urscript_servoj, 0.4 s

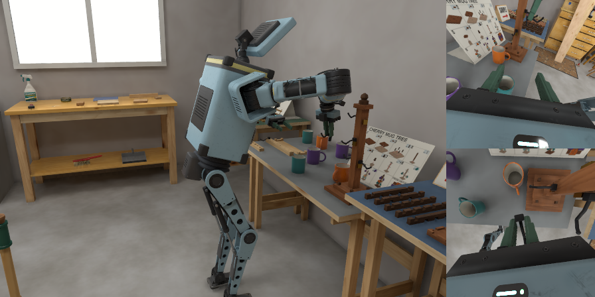R joints 128 50 -115 121 86 -70 56, 443 -217 289, 20 3 -98, 27 -96 3, 17. L joints 58 64 -71 126 114 -17 -58, 374 97 248, 24 -92 -31, -97 -25 1, 66. Torso joints 476. Base. Camera -544 -1580 706, 29 91 -29, 95 -31 0
servoj([2.2264, 0.8652, -2.0125, 2.1177, 1.5024, -1.2180, 0.9687]) # right
rq_move(215) # right
servoj([1.0065, 1.1208, -1.2346, 2.2030, 1.9862, -0.2941, -1.0193]) # left
rq_move(102) # left
set_torso([0.476])
set_base([0.000, 0.000, 0.0000])

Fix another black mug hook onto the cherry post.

servoj([2.3268, 1.2269, -1.9178, 2.1047, 1.7800, -1.3450, 0.0805]) # right
rq_move(255) # right
servoj([1.0046, 1.1197, -1.2335, 2.2005, 1.9883, -0.2954, -1.0220]) # left
set_base([0.000, 0.000, 0.0002])
